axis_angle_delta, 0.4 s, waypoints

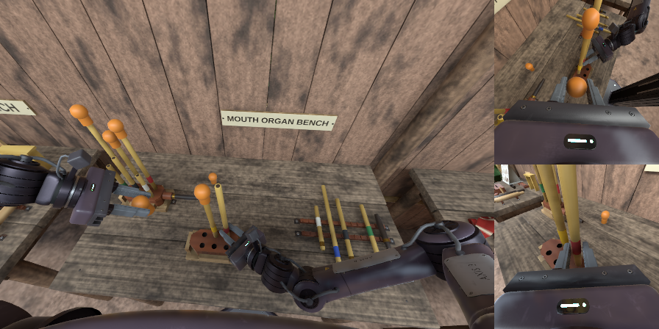R 371 89 127, 60 71 -37, 76 -65 0, 23. L 343 270 319, 24 -68 -69, -94 -34 1, 36. Base. Camera 131 8 732, 65 5 -76, 8 -100 0

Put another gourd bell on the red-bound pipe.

right position: -2.4 -2.9 0.6; rotation: -0.27 0.96 -0.07 0.6
left position: 1.0 -5.3 4.8; rotation: -0.46 -0.14 -0.88 11.2; gripper: 0.0
base: 0.0 0.0 0.0
